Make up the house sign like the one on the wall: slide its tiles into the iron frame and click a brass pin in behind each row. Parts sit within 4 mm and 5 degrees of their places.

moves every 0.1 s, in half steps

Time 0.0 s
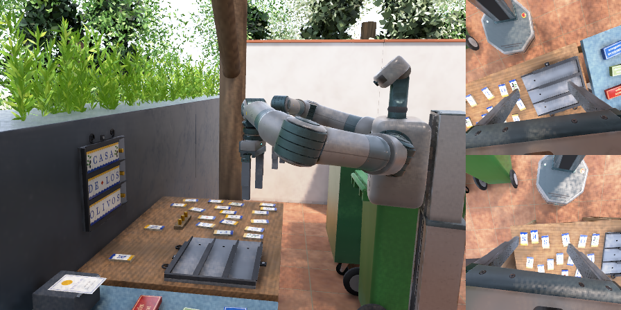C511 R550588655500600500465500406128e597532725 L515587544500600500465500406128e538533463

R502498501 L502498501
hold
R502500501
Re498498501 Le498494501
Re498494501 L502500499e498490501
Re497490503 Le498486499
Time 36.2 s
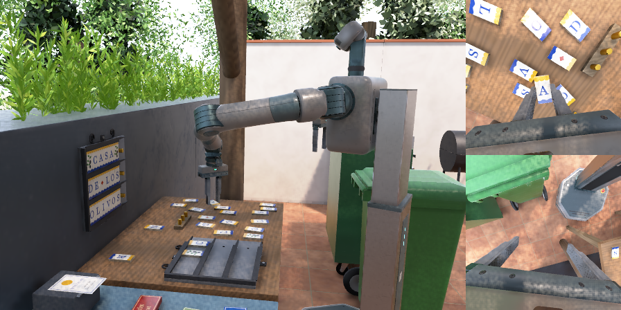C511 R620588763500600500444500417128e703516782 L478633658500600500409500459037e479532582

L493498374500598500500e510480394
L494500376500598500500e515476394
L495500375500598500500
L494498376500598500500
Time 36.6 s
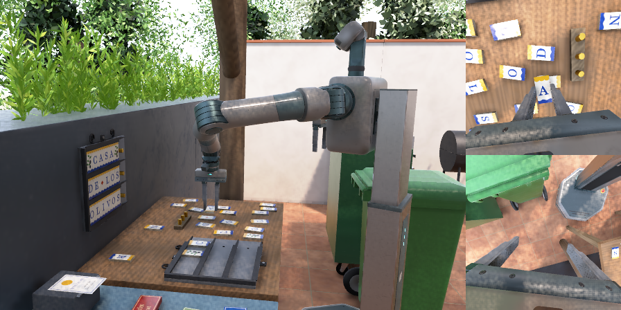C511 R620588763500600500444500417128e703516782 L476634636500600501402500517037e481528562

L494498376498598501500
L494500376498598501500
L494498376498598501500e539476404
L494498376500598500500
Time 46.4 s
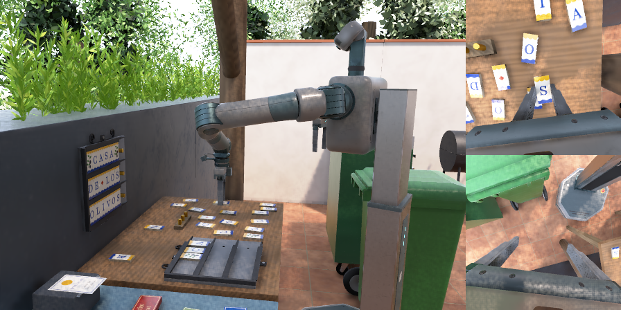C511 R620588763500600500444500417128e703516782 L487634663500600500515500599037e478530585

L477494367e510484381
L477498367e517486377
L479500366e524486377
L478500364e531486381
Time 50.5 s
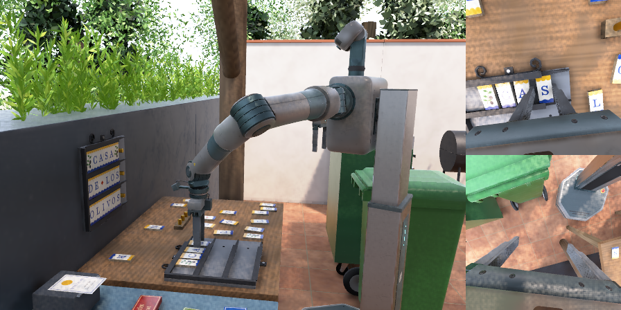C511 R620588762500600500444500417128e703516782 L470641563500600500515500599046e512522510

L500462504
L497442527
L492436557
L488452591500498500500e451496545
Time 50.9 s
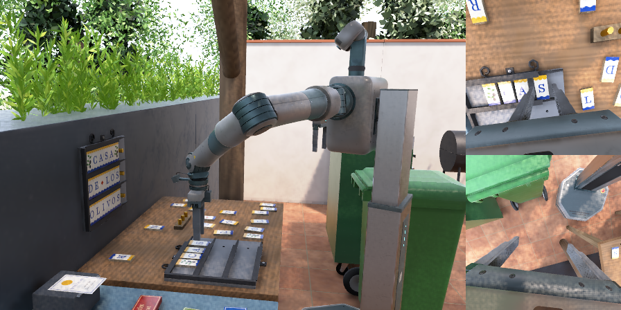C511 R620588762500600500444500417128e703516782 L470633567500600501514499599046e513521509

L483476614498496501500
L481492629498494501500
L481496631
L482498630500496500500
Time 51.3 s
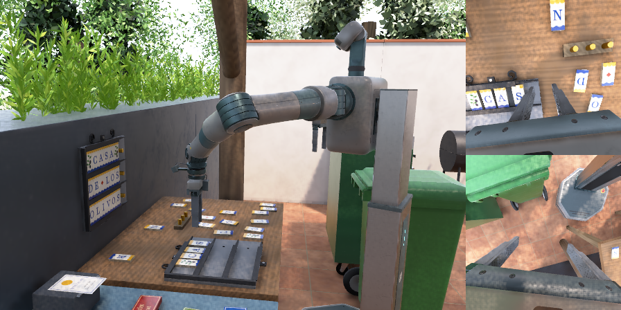C511 R620588763500600500444500417128e703516782 L466630589500600500512500599046e500521523

L482498630502496499500e429504607
L481498631502494499500
L482498633501494502500
L482498633501494502500
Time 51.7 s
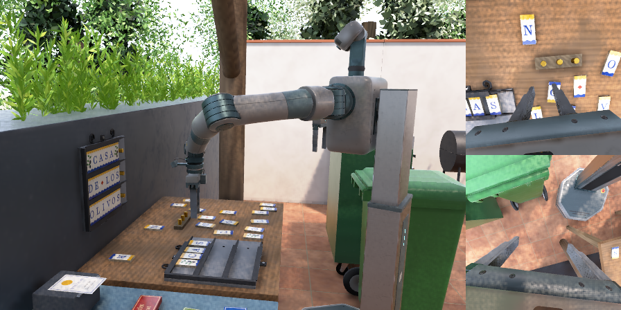C511 R620588762500600500444500417128e703516782 L462630612500600500509500600046e488522542

L482498633
L481496631500496500500
L481496631501496502500e467512623
L481498629501494502500e472508625
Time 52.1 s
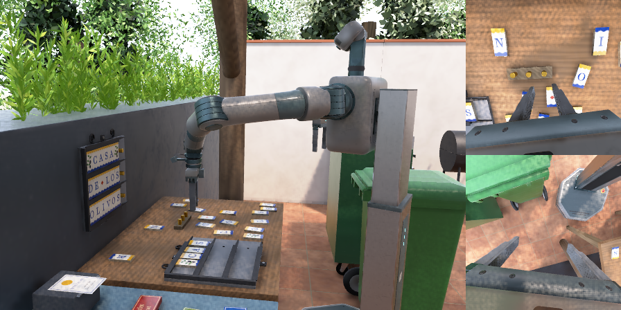C511 R620588763500600500444500417128e703516782 L459629636500600499506501600046e481524563

L481498631e479510625
L480498630500494500500e487514630
L481496631e494516631
L482498630501494502500e501518632
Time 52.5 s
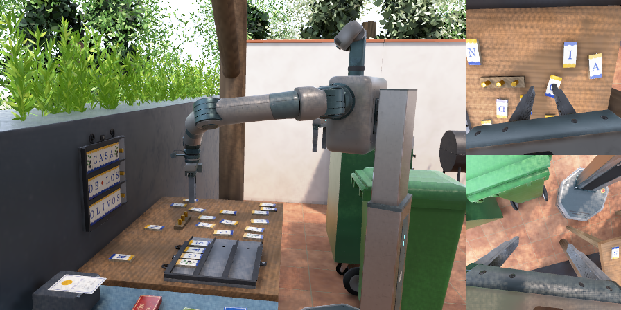C511 R620588763500600500444500417128e703516782 L455629659500600499503501600046e478526585

L482500630e509522629
L480502630503494501500e517526639
L480512627
L483522614501496502500
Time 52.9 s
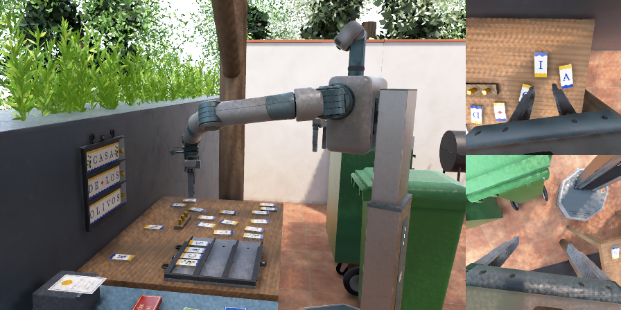C511 R620588763500600500444500417128e703516782 L451630683501600500499500600046e480530609

L486532596501496502500
L488530570
L493524545
L495514521
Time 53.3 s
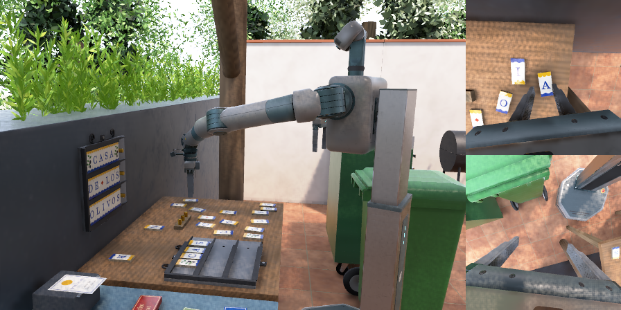C511 R620588763500600500444500417128e703516782 L449636697501600500498500600046e487537627

hold
hold
hold
hold
hold
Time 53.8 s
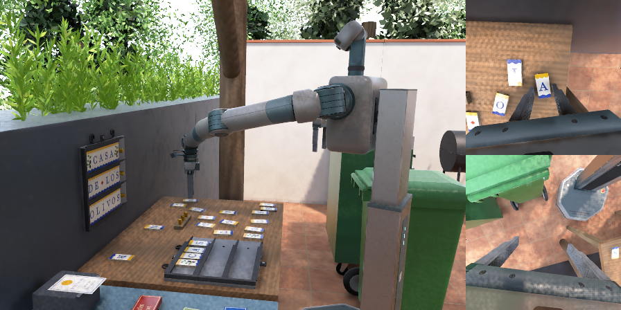C511 R620588763500600500444500417128e703516782 L449637699500600500498500600046e488538628

hold
L499496494
hold
hold
L501498497
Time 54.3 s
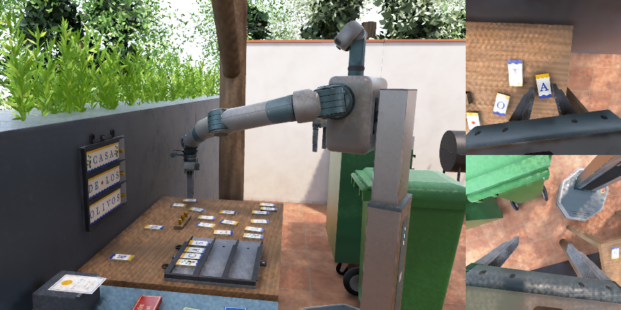C511 R620588763500600500444500417128e703516782 L449636698500600500498500600046e487538628

hold
hold
L502508499
L500520500
L500528500500502500500
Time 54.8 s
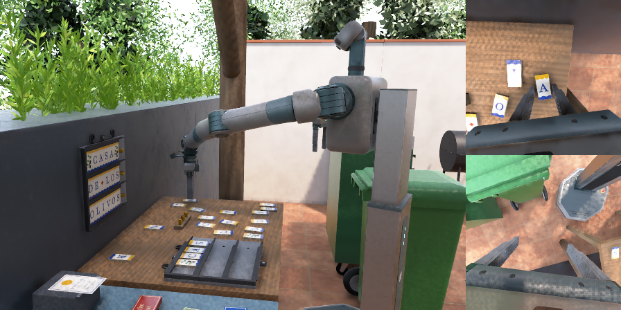C511 R620588763500600500444500417128e703516782 L449639699500600500498500600046e488539629

L501528497
L501522497
L501514497
hold
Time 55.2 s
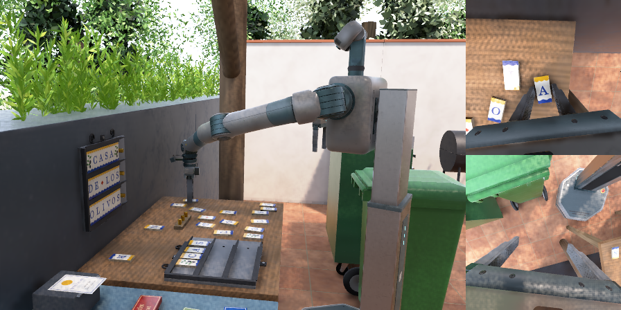C511 R620588763500600500444500417128e703516782 L448642699500600500498500600046e490543631

hold
L501500497
L501500497501500502460
L501498497501500502460
L503498496500500500463
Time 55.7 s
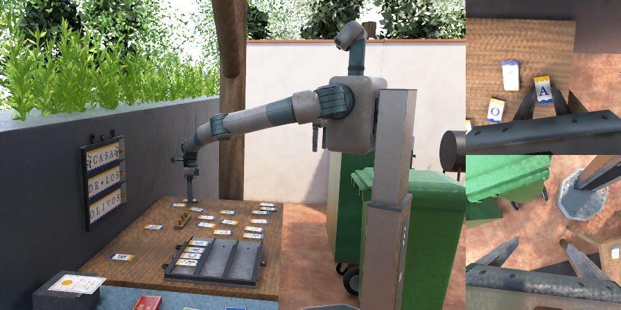C511 R620588763500600500444500417128e703516782 L448643699500600500499500600037e490543631

hold
hold
L501498497
hold
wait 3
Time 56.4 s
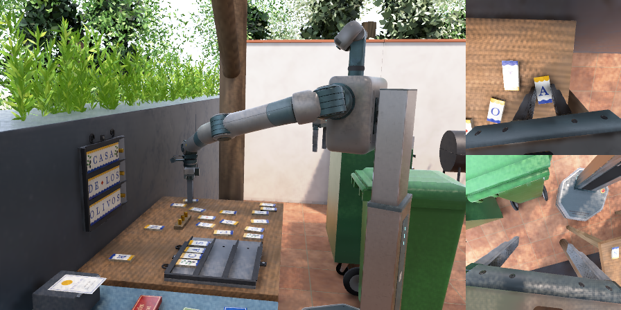C511 R620588763500600500444500417128e703516782 L448643699500600500499500600037e490543631

L501480497
L502460495
L505432479e472448465
L509420458
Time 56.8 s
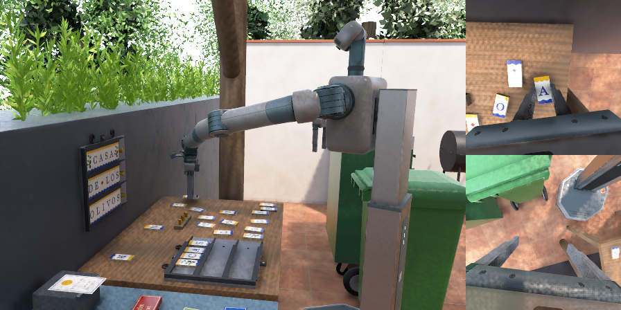C511 R620588763500600500444500417128e703516782 L449636697499600500499500600037e488539628

L515434423500502500500
L524464394499504498500
L529486373501506497500
L527496367501506497500e475476370
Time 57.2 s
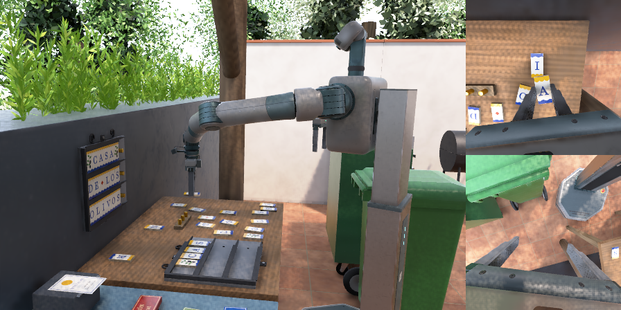C511 R620588763500600500444500417128e703516782 L452629679499600500501500600037e480530608

L529498366499506498500
L529498366499506498500
L529498366
L527498367499504498500
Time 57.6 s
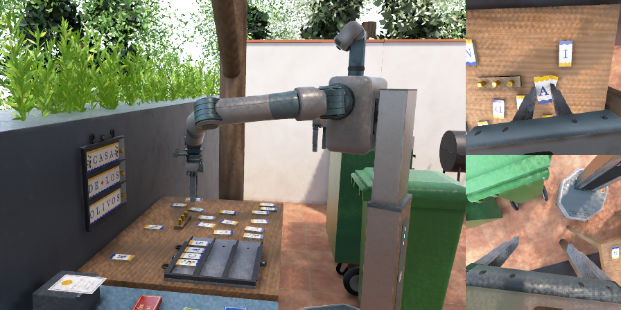C511 R620588763500600500444500417128e704516782 L457629656499600500504500600037e478526584

L528500368499504498500
L528500368499506498500e518484383
L528500368500506500500
L528498368500506500500
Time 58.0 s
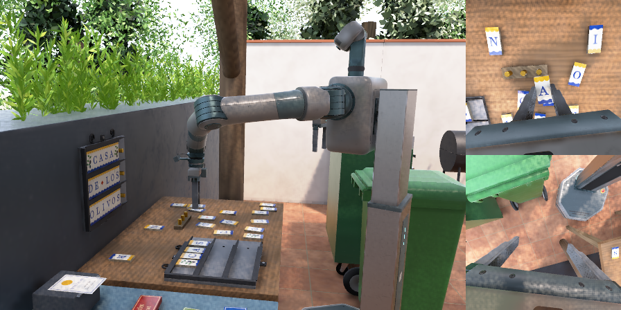C511 R620588762500600500444500417128e703516782 L462630633499600500508500600037e481524562

L528498368
L529498370499504498500
L529498370499506498500
L528500368499506498500
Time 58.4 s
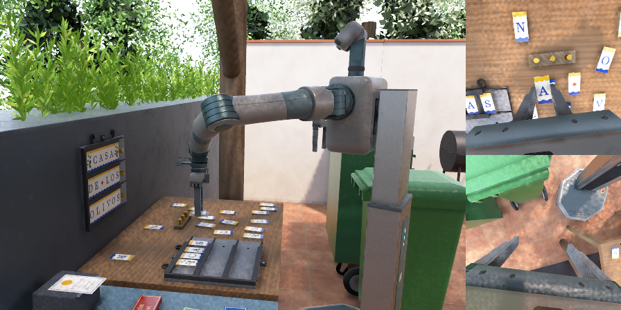C511 R620588762500600500444500417128e703516782 L467629610500600500511500599037e489522541

L527504369500506500500
L527512374e562492405
L525524386500504500500
L522532403499504498500
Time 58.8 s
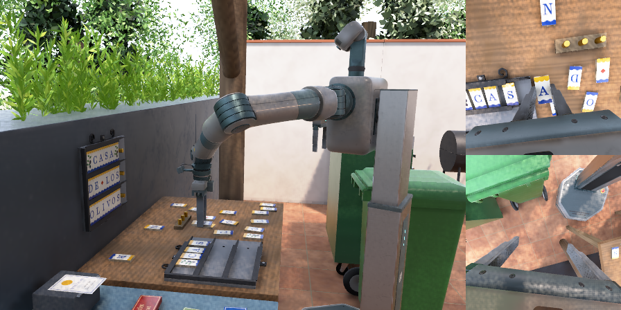C511 R620588762500600500444500417128e703516782 L471632589500600501514499599037e500521523

L515532428
L510524451498502501500
L506512474
hold
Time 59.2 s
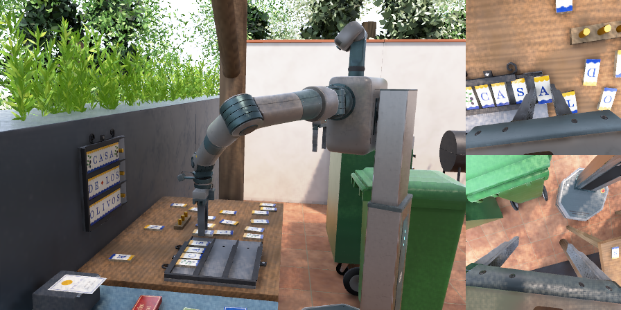C511 R620588762500600500444500417128e703516782 L472637580500600500515500599037e505522517

hold
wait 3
L501498502
L502498504
hold
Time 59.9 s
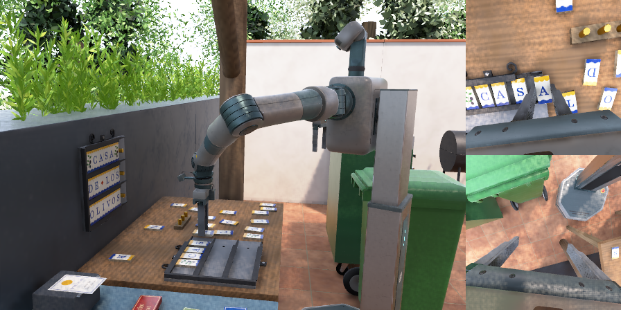C511 R620588762500600500444500417128e703516782 L473637581500600500515500599037e505522517

hold
hold
L501508493
L500516484
L498520471
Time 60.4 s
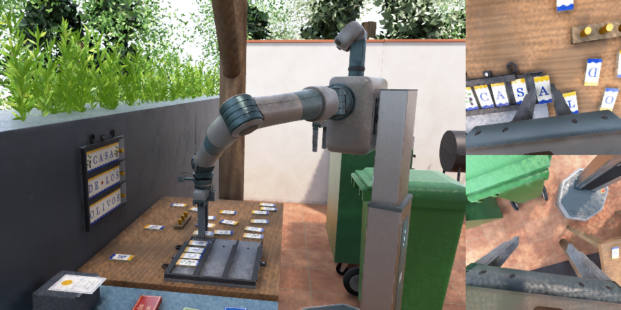C511 R620588762500600500444500417128e703516782 L472638580500600500515500599037e505523518

L495516462
L495510453
L494502447
L494498444
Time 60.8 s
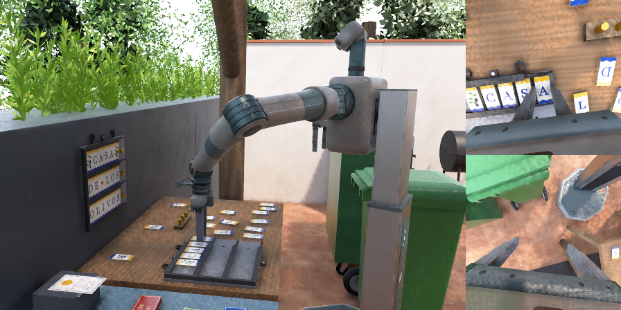C511 R620588762500600500444500417128e703516782 L471641574500600500515500599037e508523514

L494498447
L494498455500500500500
L496500468500500500510
L498498480500500500509
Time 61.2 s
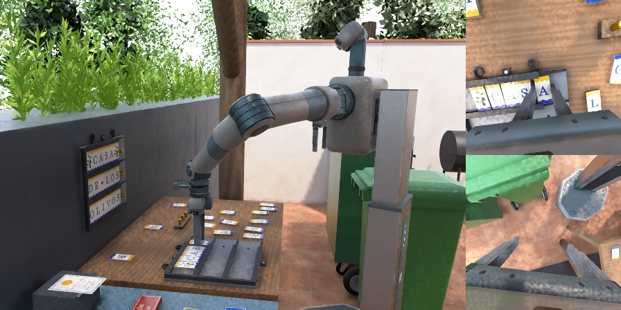C511 R620588762500600500444500417128e703516782 L470640565500600500515500599039e512522510

hold
L501498497
hold
hold
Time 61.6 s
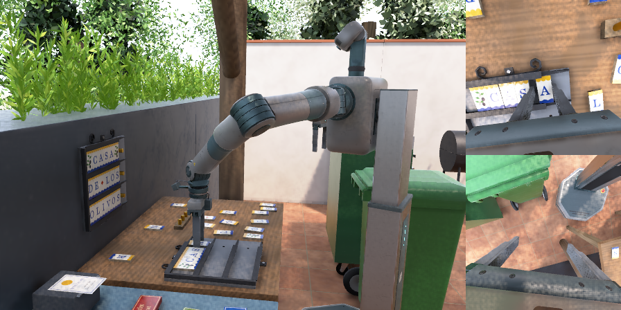C511 R620588762500600500444500417128e703516782 L470640563500600500515500599046e512522510

hold
L504482500
L508466502
L535458515
L567464532500502500500
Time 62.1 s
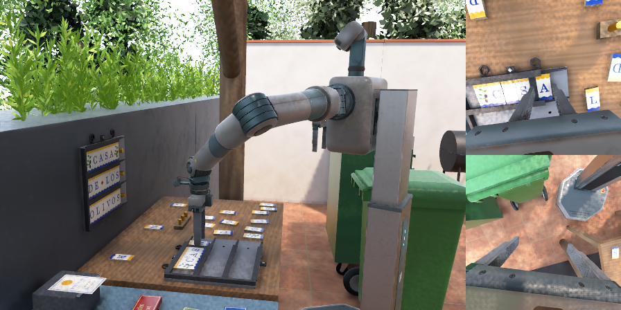C511 R620588762500600500444500417128e703516782 L472636564500600500515500599046e514521508

L596478546
L611490553
L619496556500504500500
L622498556
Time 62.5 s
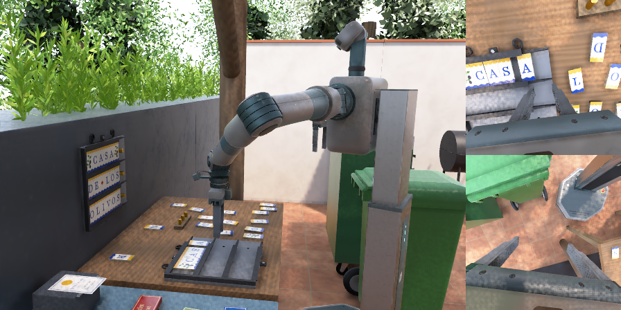C511 R620588762500600500444500417128e703516782 L489634573499600500516500599046e516521506

L620500557
L619504556501502497500e467510527
L610508551501504497500e458512539
L596512546e458522544
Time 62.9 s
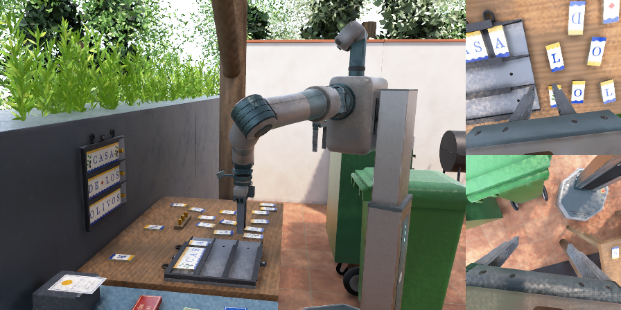C511 R620588762500600500444500417128e703516782 L510634583499600500518500598046e512523510

L571512534e467526536
L551512522
L527506512
L514502504
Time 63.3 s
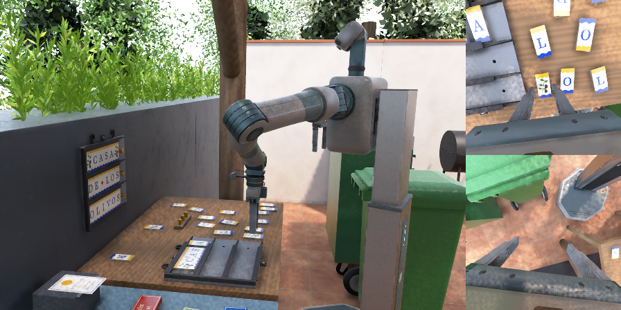C511 R620588763500600500444500417128e703516782 L520637588500600500519500598046e507527516

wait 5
L501500497
hold
hold
hold
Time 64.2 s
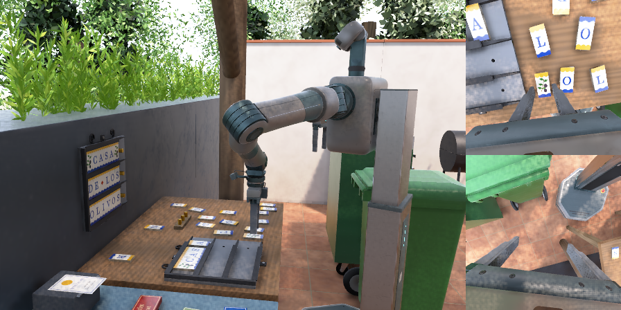C511 R620588762500600500444500417128e703516782 L520637588500600500519500598046e507527516

L497510499
L494520501
L494528501
L497528499
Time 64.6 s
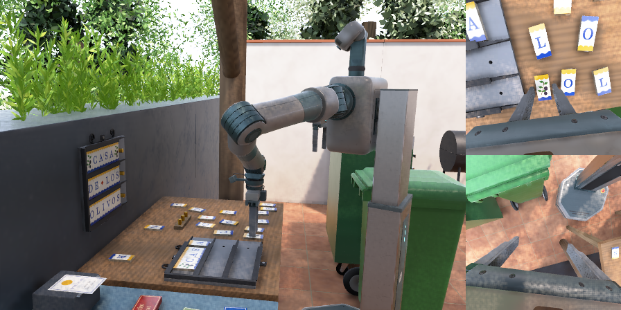C511 R620588762500600500444500417128e703516782 L519640588500600500519500598046e506528517

L499522498
L502516499
L502508499
hold
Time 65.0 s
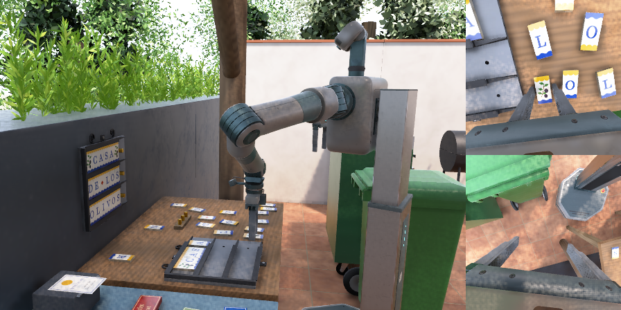C511 R620588762500600500444500417128e703516782 L519643588500600500519500598046e505530518

hold
L502500499500502500460
L502498499500500500460
L502498499500500500463
hold
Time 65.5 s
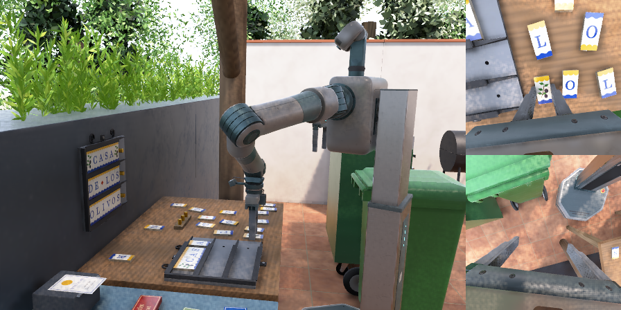C511 R620588762500600500444500417128e703516782 L519643588500600500519500598037e505530518

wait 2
L502484499
L497470499
L479452495
L455444493
